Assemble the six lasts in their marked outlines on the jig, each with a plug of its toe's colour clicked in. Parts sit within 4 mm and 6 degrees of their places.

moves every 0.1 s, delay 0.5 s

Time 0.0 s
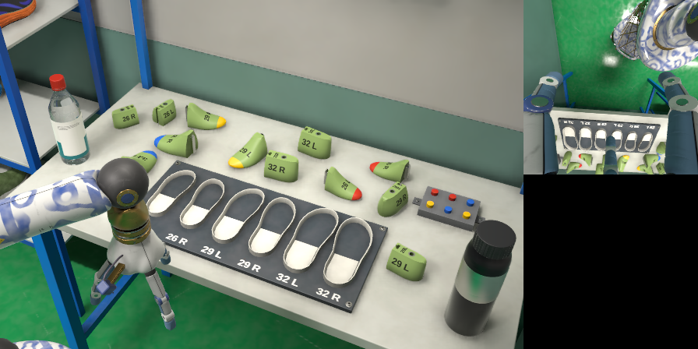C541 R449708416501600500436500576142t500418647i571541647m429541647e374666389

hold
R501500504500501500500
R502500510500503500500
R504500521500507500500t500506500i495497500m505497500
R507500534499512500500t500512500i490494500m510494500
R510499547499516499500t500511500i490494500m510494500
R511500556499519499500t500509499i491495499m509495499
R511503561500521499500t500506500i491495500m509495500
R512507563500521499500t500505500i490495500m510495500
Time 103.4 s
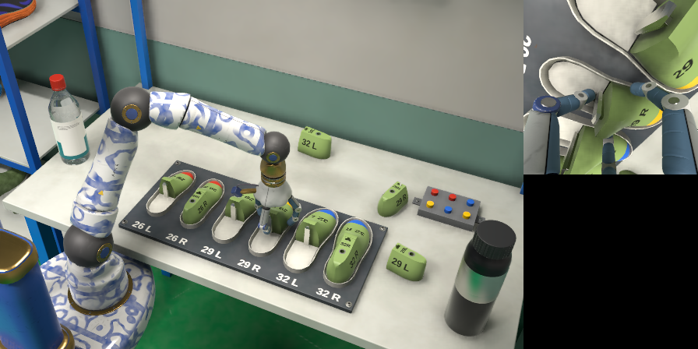C541 R507776527501600506542494591068t500464645i540518646m458519646e429687522

Rt500499500
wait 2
R500493500
R500485501
R501472503500499499500
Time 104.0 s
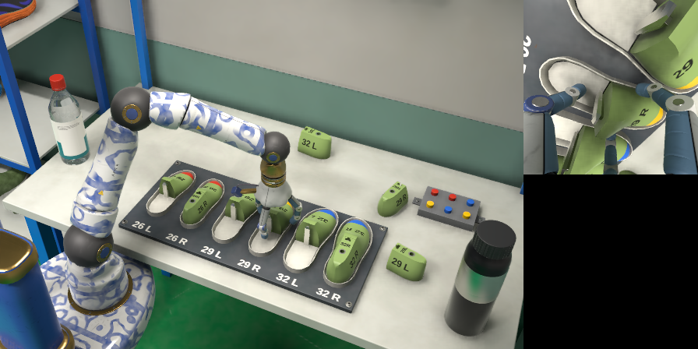C541 R507776527501600506542494591082t500452646i542524646m456525647e429687522

R503464507500496499500t500497500i502502500m498501500
R507464518501491497500
R513472530502485494500t500498500e499502505
R518484542501479492500
R522494551501475489500
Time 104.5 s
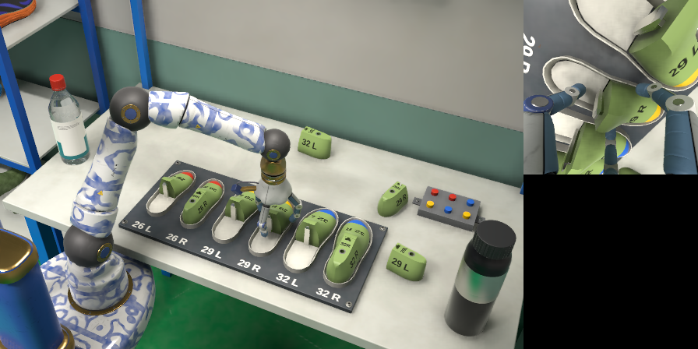C541 R507773527501600506542494591082t500451646i542524646m457525646e429686521

R525499556501473488500
R525500558500472487500
R525501558499472486500
R525501558498472486500
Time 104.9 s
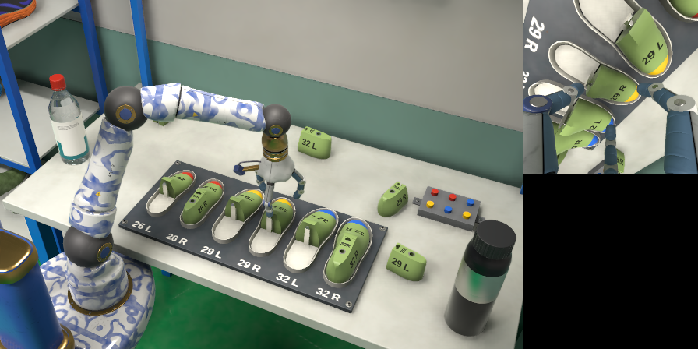C541 R509760532504600507533492594086t500449646i544526646m456526646e427685520

R525500557498472486500e514521522
R526500558497472485500
R525501559496473484500
R525501557495474484500
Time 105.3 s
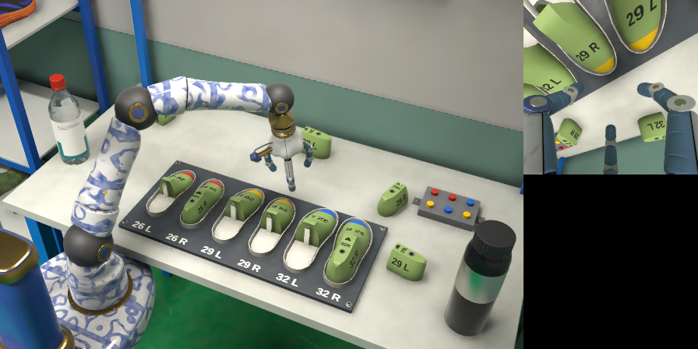C541 R520758557517598511491490599087t500449646i544526646m455526646e431690527

R523501551494477486500
R520501543495480487500
R514501530497486490500
R509500519499492494500
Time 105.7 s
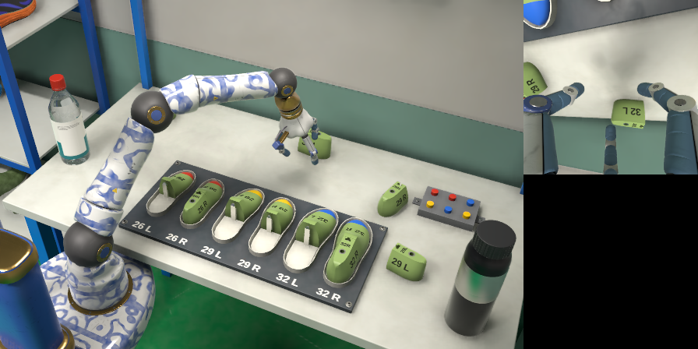C541 R531757581531594517451500587087t500449646i544526646m455526646e438699536

R505499509499496497500
hold
hold
hold
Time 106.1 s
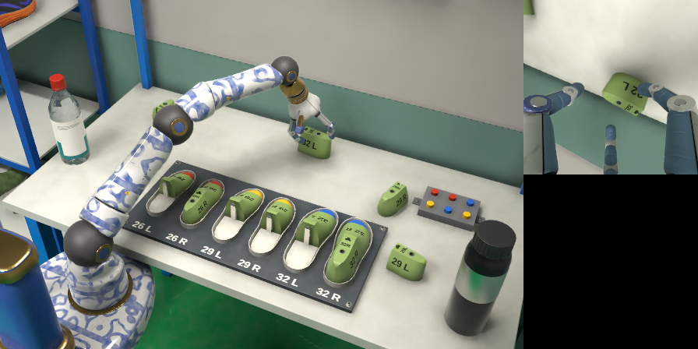C541 R539758601541589521428517568087t500449646i544526646m455526646e447714543

R501509501500500501500
R500518502
R500527502499499502500
R499530502498499502500
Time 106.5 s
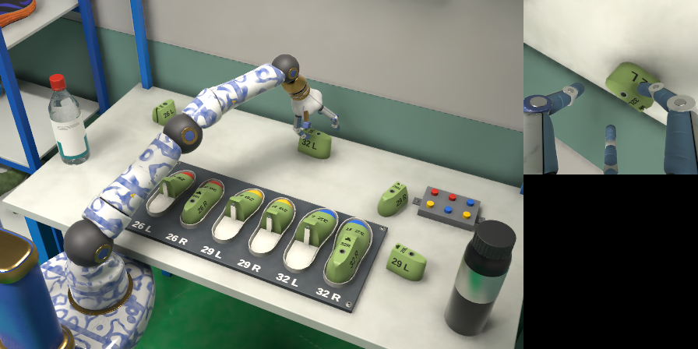C541 R542758608545586523423524559087t500449646i544526646m455526646e451721545

R500529501
R500525501t500502500i499499500m502499500
R500517500t500504500i495497500m505497500
R500511500t500502500i499499500m502499500
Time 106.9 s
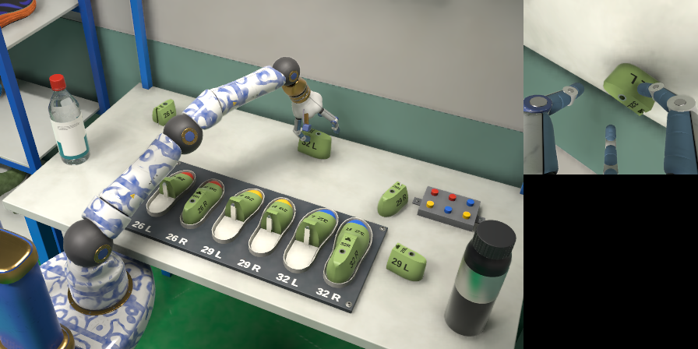C541 R542760608544587523423524559087t500449646i544526646m455526646e451721545

R500505500
Rt500499500
hold
Rt500506500i495497500m505497500
